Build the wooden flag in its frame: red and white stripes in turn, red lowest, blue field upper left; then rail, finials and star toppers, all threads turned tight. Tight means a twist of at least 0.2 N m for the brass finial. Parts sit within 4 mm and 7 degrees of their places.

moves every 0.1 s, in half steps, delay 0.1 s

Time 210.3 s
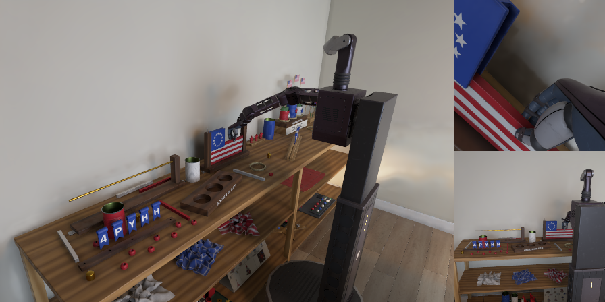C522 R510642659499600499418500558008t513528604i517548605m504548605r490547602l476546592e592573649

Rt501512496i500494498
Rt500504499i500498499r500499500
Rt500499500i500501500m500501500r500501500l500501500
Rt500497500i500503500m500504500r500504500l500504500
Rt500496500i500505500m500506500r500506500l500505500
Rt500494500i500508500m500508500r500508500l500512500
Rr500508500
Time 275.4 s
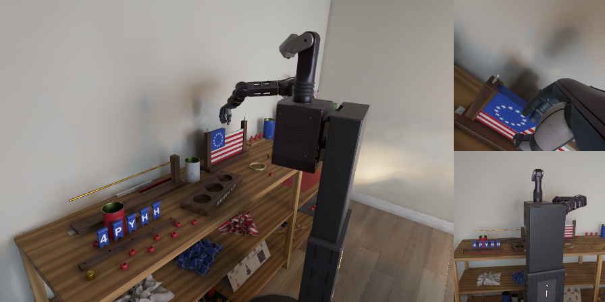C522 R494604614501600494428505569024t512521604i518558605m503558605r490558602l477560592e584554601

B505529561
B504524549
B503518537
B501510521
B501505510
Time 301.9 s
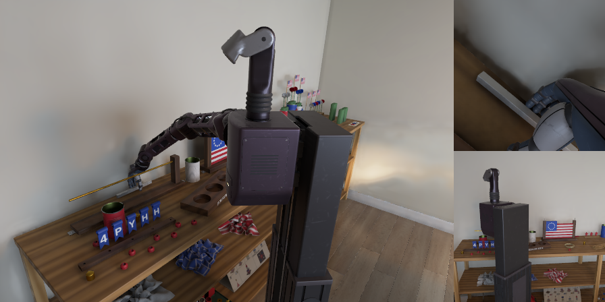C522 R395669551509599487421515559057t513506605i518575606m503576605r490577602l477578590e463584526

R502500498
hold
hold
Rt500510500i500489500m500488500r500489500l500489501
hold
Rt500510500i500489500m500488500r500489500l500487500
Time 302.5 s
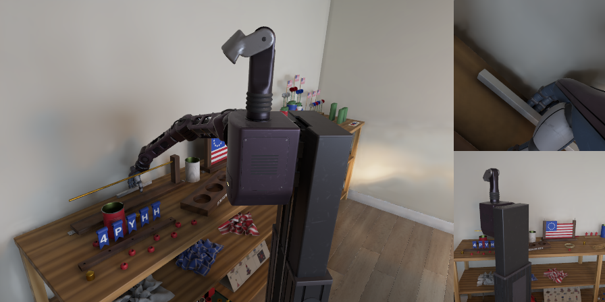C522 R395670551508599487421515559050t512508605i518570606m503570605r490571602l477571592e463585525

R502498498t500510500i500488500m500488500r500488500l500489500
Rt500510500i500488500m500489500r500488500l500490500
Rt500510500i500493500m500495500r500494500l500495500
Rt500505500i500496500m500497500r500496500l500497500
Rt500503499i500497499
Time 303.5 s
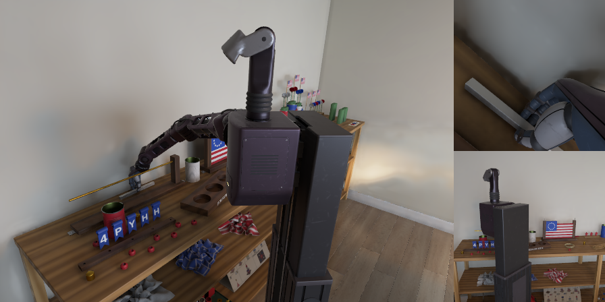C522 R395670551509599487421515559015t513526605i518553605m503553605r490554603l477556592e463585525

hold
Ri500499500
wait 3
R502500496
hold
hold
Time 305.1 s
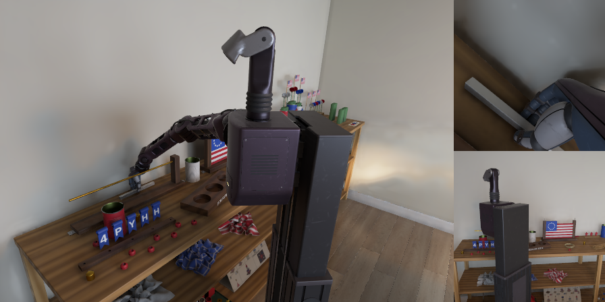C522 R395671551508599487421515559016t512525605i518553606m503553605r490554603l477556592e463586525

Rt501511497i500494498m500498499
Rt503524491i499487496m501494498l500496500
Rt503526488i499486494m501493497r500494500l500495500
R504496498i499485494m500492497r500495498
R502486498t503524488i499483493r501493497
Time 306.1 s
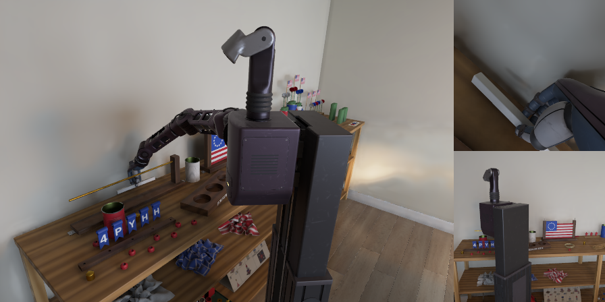C522 R395663550508599487421514559007t514531604i518551606m503549605r490548602l477547592e464579528

R486436477t498514494i499490496m500496498
R481432467500498500500t498513495i499489496m500497498
R484428453500494500500
R489430441500488502500t499515495i500488496
R498432428502482504500t499517493i500487495m500496498r500497499
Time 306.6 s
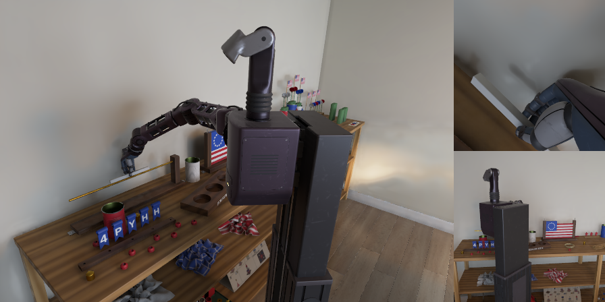C522 R391645542508599488419514557007t513530604i517550605m503550604r489548602l477547592e467569531

R506436417504478506500
R511438411505474508500t499518493
R515442411503474508500i499488496m501496499
R517444410502472506500
R515446413502472506500
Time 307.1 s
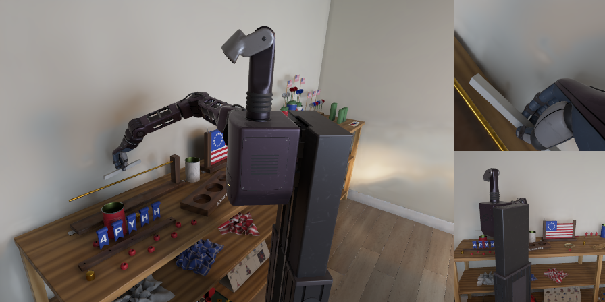C522 R393629520504600493408506538007t513530604i517550605m503549605r489548602l477547592e473563535

R513444413503474508500t499516494i500489496
R515446415501474508500t498514495i500490496m500497499
R514452423500476506500t498513495
R513456431500478506500t498512496i499491497m500498499
R510464443500482504500i499492497
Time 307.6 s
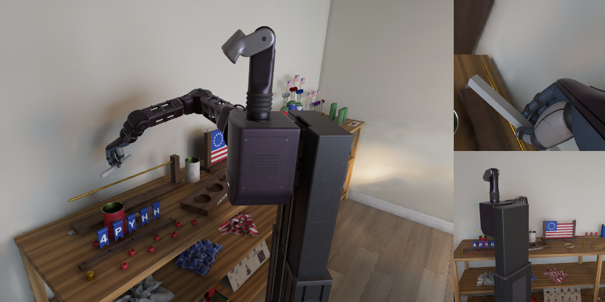C522 R396615499499600496401499516008t513529604i518549605m504549605r489548603l477547592e475560536

R508472453500486504500e494484494
R506484471500492502500r501497499e496488496
hold
hold
hold
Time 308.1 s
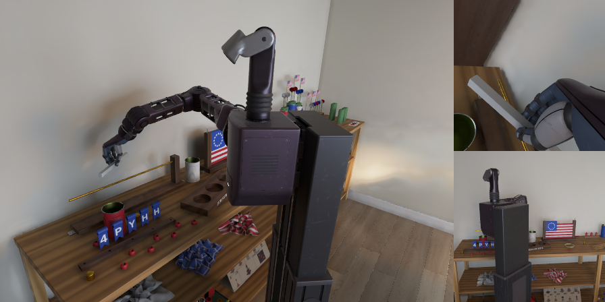C522 R397610491497600496400497507008t512529604i517549605m504549605r490548603l477547592e473558535

hold
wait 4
B498498498
B491491492
B482482484
B473473477
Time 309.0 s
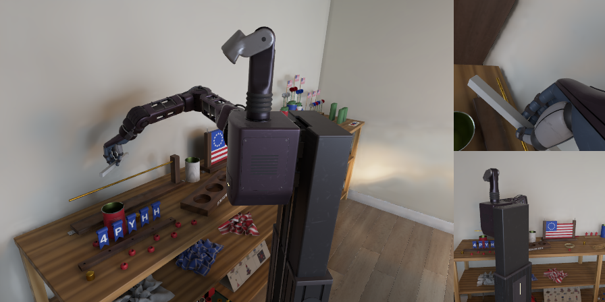C522 R398610493497600496400497508008t512529604i517549605m504549605r490548603l477547592e476558537

B466466470
B460460465
B457458463
B456457463
B456458462
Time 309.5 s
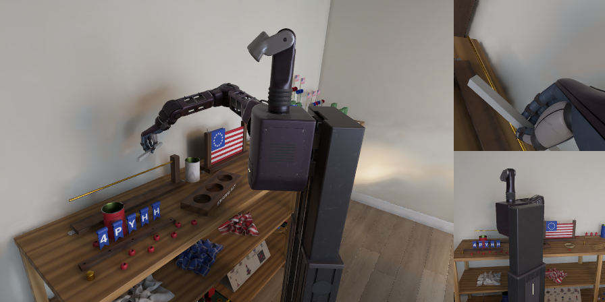C522 R425610530496600496402497520008t512529604i517549605m504549605r490548603l477547592e506558563

B460462465
B466467470
B474474477
B482482484
B491491492
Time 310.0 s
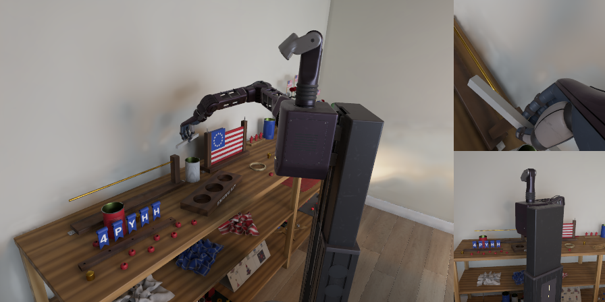C522 R458610563495600496405497531008t512529604i517549605m504549605r490548603l477547592e541558586

B496494496
B494489492
B487478484
B481467476
R514498510 B475458469
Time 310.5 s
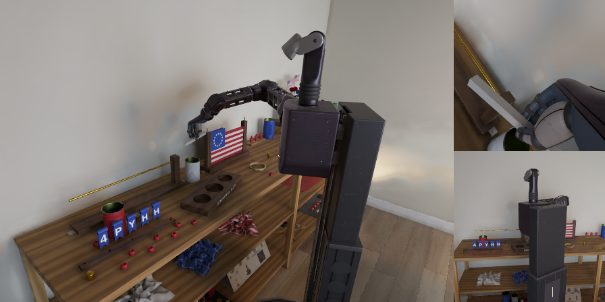C522 R465610571496600497406498535008t512529604i517549605m504549605r490548603l477547592e552558593

B471452465
B469449463
B469449463
B469451463
R499498494 B472455466
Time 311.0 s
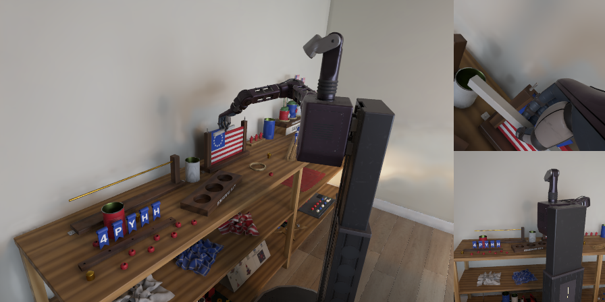C522 R501610609495600497412497547008t512529604i517549605m504549605r490548603l477547592e589558617

B476461471
B481469477
Rt500513496m499499500r500496498 B487478484
B494489492
hold
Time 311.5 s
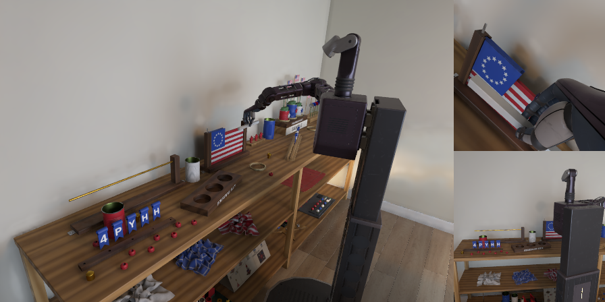C522 R532610632495600497417497556008t512529604i517549605m503549605r489548602l477547592e619558632

Rt499512496r501497499
Rt499511496i501493498r501498499
Rm501500500
Rt499510497i500494498
Rt499509497
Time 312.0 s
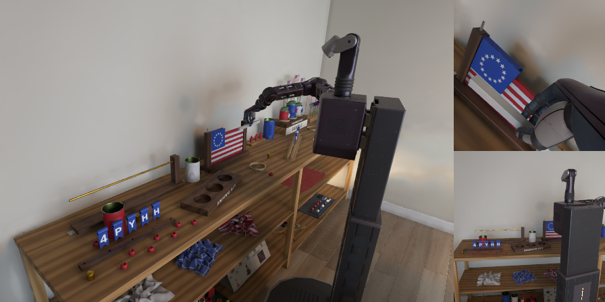C522 R532610633495600498417497556008t513529604i518550606m503550605r490548602l477547592e620558633

Rm500499499
hold
Rt499511496
Rt499513495i500493497m500498499
R498498501t499514495i500492497
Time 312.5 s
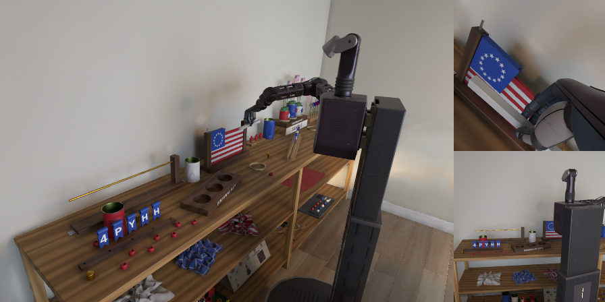C522 R532610633495600498417497556008t513529604i518550605m503550605r490548602l477547592e620558633

R489500512502500503500t499515494i500491496m500497499
R478500525505500504500t500517493i499489496
R467500537507500507500t500518493r500496498
R461500546508500509500t500519492i499488496m500496499l500499500
R457500551510502510500t500519492i499487495
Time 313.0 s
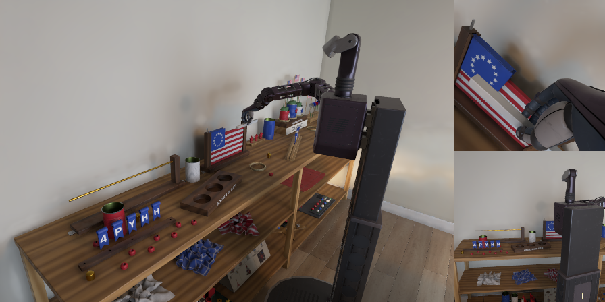C522 R528610638492600501417493556007t513530604i518550605m503550605r490548602l477547592e617558633

R457500554510502510500
R459500550508500509500t500517494i500488496
R463500545507500510500t499516494i500489496m500497499r501497499
R467502537506500508500t499515495i500490496m500498499e471498496
R473502531506500505500t499514495i499492497r500498499
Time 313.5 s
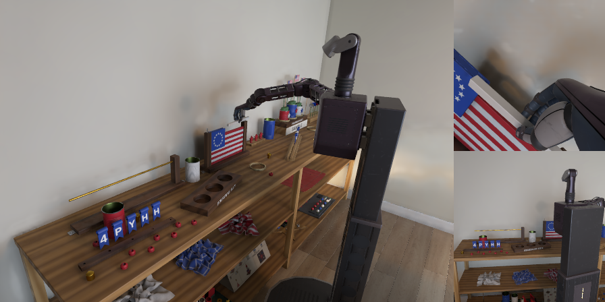C522 R516611653484598507419483555007t513530604i518550605m503549605r489548602l477546592e609559632

R477502523505502504500t499512496i499493498m500499500
R484506516502502503500t499511496r500498499
R490502507
R498500501t499510497
Rt499509497i500493497
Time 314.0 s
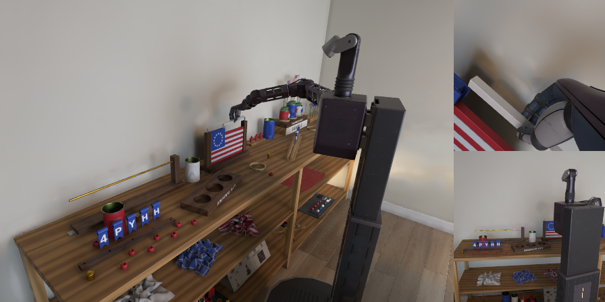C522 R511612659481598510420478555008t512530604i517550606m503550605r489548602l477546592e603560631

hold
Rt499508497i500494498
Rt499510497
R502502496507500507500t499512496i500493498m501498499
R504510492516500520500t499513496i500492497
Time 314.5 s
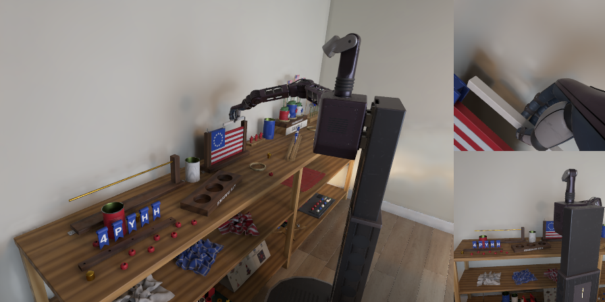C522 R511612659481598510420478555008t512529604i518550605m503550605r489548602l477546592e603560631

R504514492516500520500i500491497m500497499l500499500
R504512495i499492497
R498508494
R496504491
R496502491t500511497i500493498m500498499
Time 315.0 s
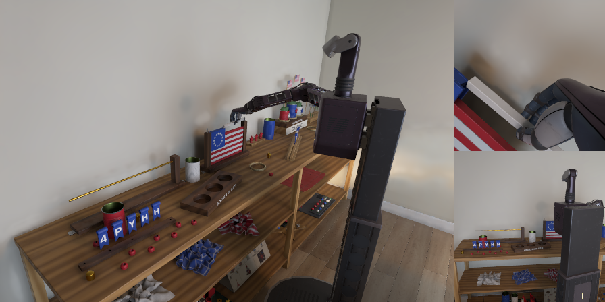C522 R511615659470594519423465553008t512529604i518549605m503549605r489548602l477546592e607564632

R499502491499500503500r500498499
R501502494498500504500t500510497i500494498
R504502495497498502500t500509497i500495498m501499499r500499499
R504502495t499507498
R507502493497500499500t499506498i500496499r501500500
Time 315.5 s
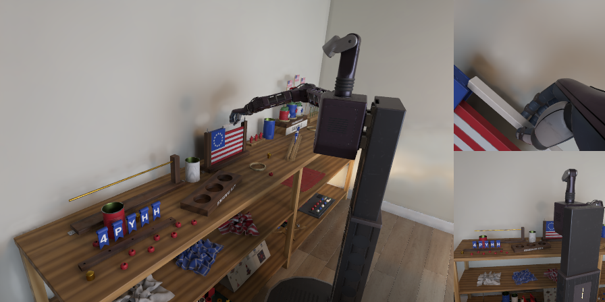C522 R510616657468593517423464553008t512529605i518550605m503550605r489548602l477545592e607565632

R507502495493502493500t500508497i499494498
R503500501487500485500t500510497i499493498m500498500
R499500503483500478500i499492497m500497499
R497500502483500478500t500513496i500490497m500496499r500498499
R495502503482500481500t500512496m500496498
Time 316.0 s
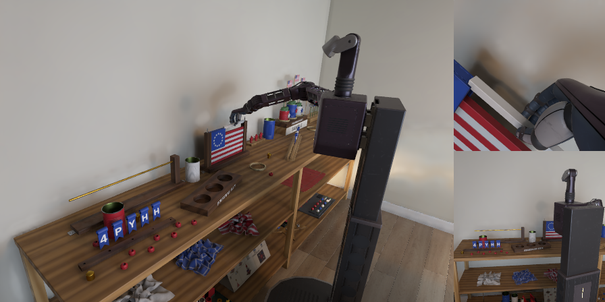C522 R511617657478597509420477556008t512530604i518550606m503550605r490549602l477546592e604562632

R495502503482500484500i499491497
R496502501487500487500t500510497i499493498m500497499r500499500
R499500498t500509497i499494498m500498499r499500500
Rt500508498
Rt500507498i500495498m500499499
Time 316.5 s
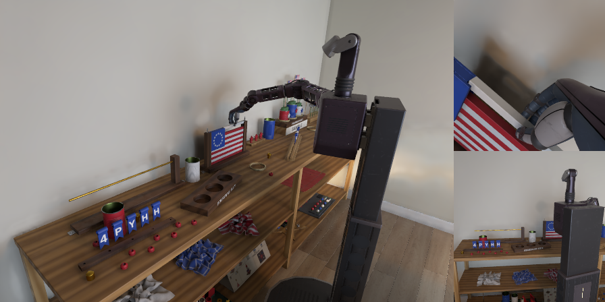C522 R511618658491599496419495558008t512529604i518550606m503549605r490549602l477545592e597560630

Rt500506498m500499500r501500500
hold
Rt500508498i500494498
R502504499t500509497m500498499
R502510499t500510497i499493498
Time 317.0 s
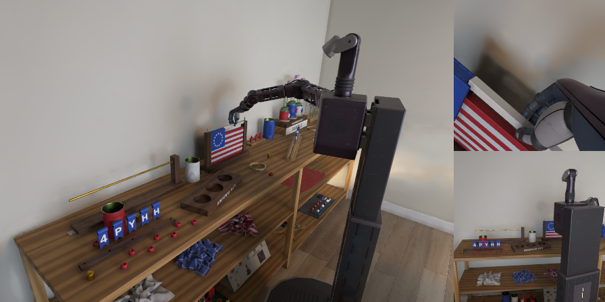C522 R511618658490599496419494558009t512529604i518550605m503550605r490549602l477545592e598560630

R502512499
R502512499
R502514499
R502514499e494500499
R502514499t500508498
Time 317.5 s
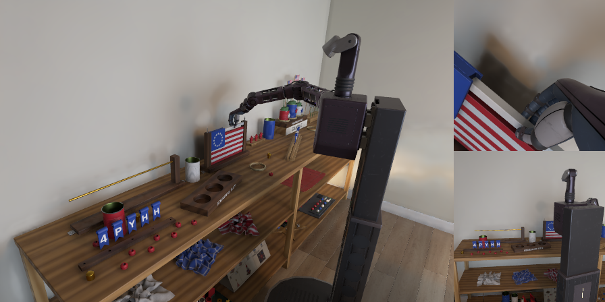C522 R511621658490599496419494558008t513529604i518550606m503550605r490549602l477546592e597562630

R502512499
hold
Rt500508498i500494498
Rt500507498i500495498
Rm500499500
Rt500504499i500497499
Rt500501500i500499500m500499500
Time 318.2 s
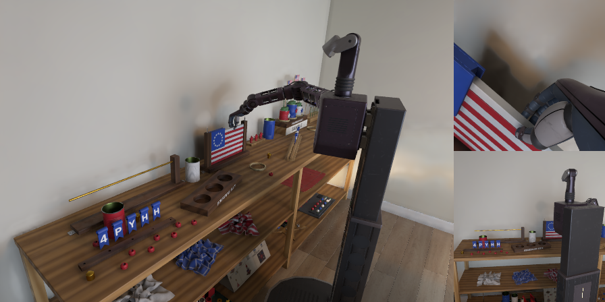C522 R511624658490599496419494558009t513529605i518550605m503550605r490549602l477546592e596562630

Rt500499500i500501500m500501500r500501500l500501500
Rt500497500i500503500m500504500r500504500l500504500
Rt500495500i500506500m500506500r500506500l500507500
Rt500493500i500507500m500506500r500507500l500509500
Rm500504500l499510500
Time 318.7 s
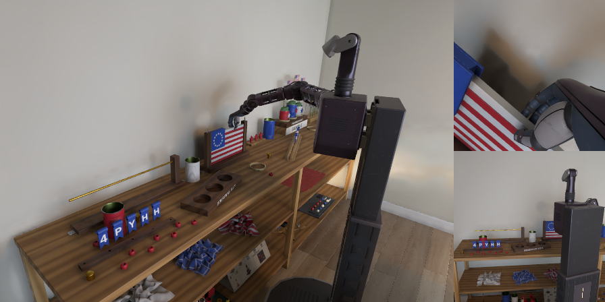C522 R511624659491599496419495558018t513524605i518555606m503554605r490554602l477551592e596562630

Rt500497500i500502500l500507500
Rl500504500
hold
R502494496
R504482495t500501500
R511470488
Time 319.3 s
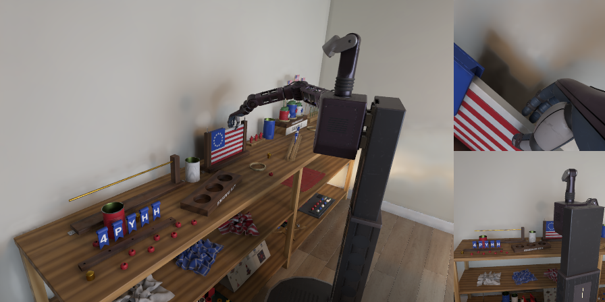C522 R511624658490599496419494558025t513520605i518558606m503557605r490557602l477559592e596562630

R526470475
R543478463
R560498457502502499500
R570516454503506501500
R578540461507510503500
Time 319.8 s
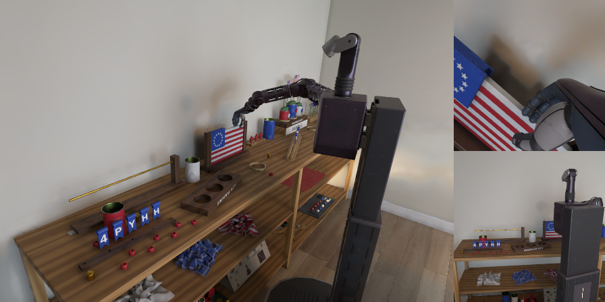C522 R519619652490600497419494558024t513521605i518558606m503557605r490557602l477559592e607559632

R581558469511514505500
R581572476512516507500
R576576484515518507500
R569572487513518505500
R560562488513516505500
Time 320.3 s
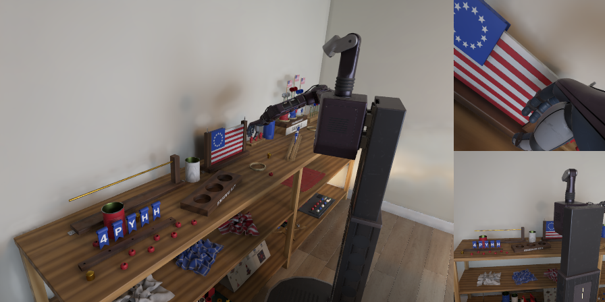C522 R540634645486599508428484567024t513521605i518558606m503557605r490557602l477559592e625567633

R549552491511512505500
R537540494507508503500e506512498
R521522495504504499500e500502500
R505506497503502501500
hold
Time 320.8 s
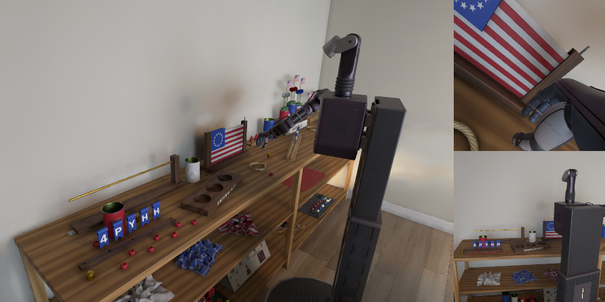C522 R552646644484597518435476572024t513521605i518558606m503557605r490557602l477559592e629572632

hold
hold
B499495503
B497486508
B496476513
